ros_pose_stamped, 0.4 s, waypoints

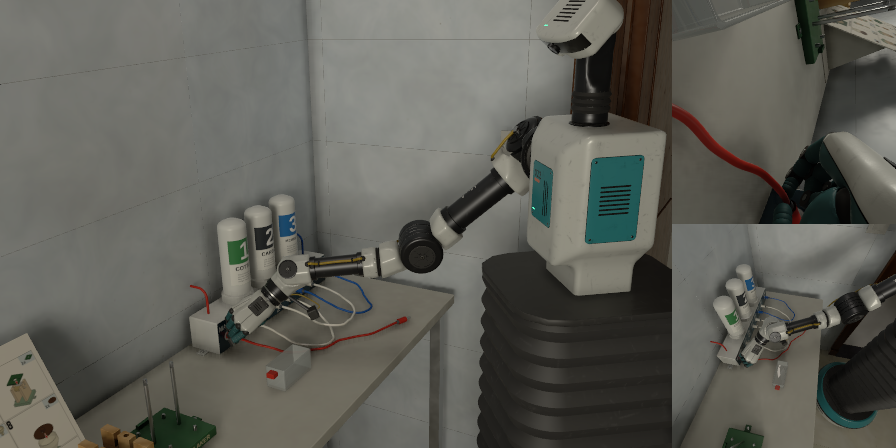R 677 -347 850, 52 -38 -76, 59 80 0, 0, tips 17 36 106, 19 57 108, 6 44 68, -10 41 60, -21 40 55. Base. Camera 561 1136 1646, -9 -94 -33, -99 11 -4
pose: {position: {x: 0.6771, y: -0.3471, z: 0.8504}, orientation: {x: 0.294, y: 0.892, z: -0.108, w: 0.326}}
gripper: {position: 0.0000}
thumb: {thumb_x: 0.0175, thumb_y: 0.0361, thumb_z: 0.1058}
index: {index_x: 0.0185, index_y: 0.0567, index_z: 0.1085}
middle: {middle_x: 0.0064, middle_y: 0.0438, middle_z: 0.0683}
ring: {ring_x: -0.0099, ring_y: 0.0412, ring_z: 0.0603}
little: {little_x: -0.0214, little_y: 0.0400, little_z: 0.0548}
base: {forward: 0.0000, left: 0.0000, turn_left: 0.000}

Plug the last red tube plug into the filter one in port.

pose: {position: {x: 0.6766, y: -0.3472, z: 0.8595}, orientation: {x: 0.294, y: 0.892, z: -0.108, w: 0.326}}
gripper: {position: 0.0086}
thumb: {thumb_x: 0.0175, thumb_y: 0.0301, thumb_z: 0.1068}
index: {index_x: 0.0175, index_y: 0.0636, index_z: 0.1075}
middle: {middle_x: 0.0065, middle_y: 0.0437, middle_z: 0.0745}
ring: {ring_x: -0.0099, ring_y: 0.0405, ring_z: 0.0659}
little: {little_x: -0.0216, little_y: 0.0395, little_z: 0.0595}
